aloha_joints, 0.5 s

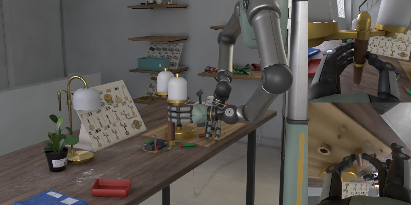R joints 34 55 -110 116 4 -52 -7, 275 -185 36, 31 13 -94, -28 96 4, 12, tips 0 -17 144, 23 81 144, 0 13 146, -23 78 145. L joints -12 49 -69 110 68 8 119, 401 210 237, 99 -17 -1, -17 -99 0, 22, tips 0 21 144, 23 -19 146, 0 -19 146, -23 -22 146. Torso joints 898. Base. Camera 194 1964 653, 15 -97 -21, -99 -15 -2
[-0.210, 0.849, -1.210, 1.922, 1.181, 0.135, 2.074, 0.18, 0.000, 0.021, 0.144, 0.023, -0.019, 0.146, 0.000, -0.019, 0.146, -0.023, -0.022, 0.146, 0.592, 0.960, -1.918, 2.022, 0.072, -0.906, -0.117, 0.09, 0.000, -0.017, 0.144, 0.023, 0.081, 0.144, 0.000, 0.013, 0.146, -0.023, 0.078, 0.145, 0.898, 0.000, 0.000, 0.000]

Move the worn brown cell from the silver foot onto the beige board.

[-0.211, 0.851, -1.211, 1.926, 1.182, 0.136, 2.073, 0.06, 0.000, -0.008, 0.132, 0.023, -0.002, 0.140, 0.000, -0.001, 0.138, -0.023, -0.004, 0.139, 0.600, 0.939, -1.942, 1.989, 0.090, -0.892, -0.113, 0.10, 0.000, -0.018, 0.144, 0.023, 0.080, 0.144, 0.000, 0.013, 0.146, -0.023, 0.078, 0.145, 0.898, 0.000, 0.000, 0.000]
